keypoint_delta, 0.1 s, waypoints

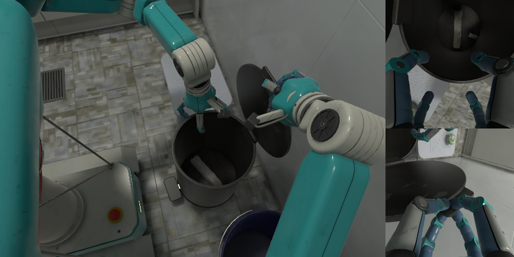R 172 406 291, -8 64 77, 46 -66 59, 6, tips 0 -9 120, 11 0 121, 0 10 120, -10 0 120. L 31 595 337, 13 99 -3, -7 -2 -100, 80, tips 0 47 123, 46 0 123, 0 -46 123, -47 0 123. Camera 1015, 0 90 45, 100 -1 0

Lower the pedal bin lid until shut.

R499505497505498504500505497t500502499i488502494m502485490r512503493 L464485581499501497500501505t500500500i501500500m500500500r499500500
